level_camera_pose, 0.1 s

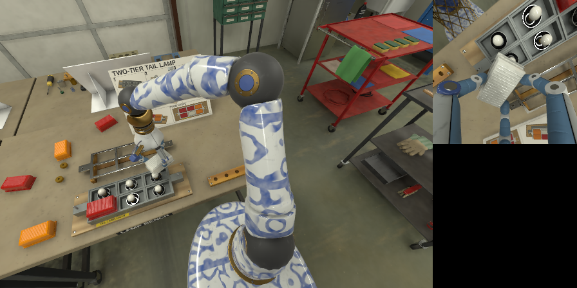R -218 562 373, -1 100 -4, -74 3 67, 61, tips 0 -42 147, 32 19 146, -32 19 146. Base. Camera 1547, 0 79 61, 100 0 0
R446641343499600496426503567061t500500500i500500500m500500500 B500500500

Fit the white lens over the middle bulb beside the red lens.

R434641331498600493444504583046t500511498i498493499m503492498
